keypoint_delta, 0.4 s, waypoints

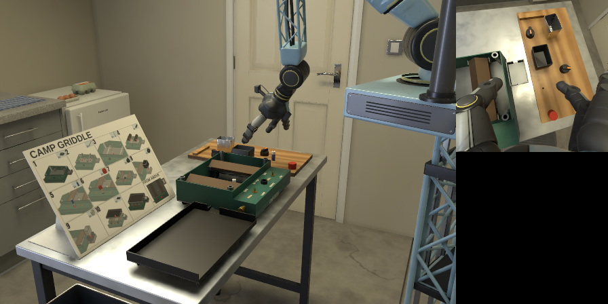R 112 453 1514, -37 84 40, 67 -6 74, 110, tips 0 -72 176, 30 125 157, 0 61 178, -30 124 157. Base. Camera 611, 0 33 94, 100 1 0

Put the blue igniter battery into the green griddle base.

R524515526523495555497487496t500514500i500499501m500482500r500500500 B500500500
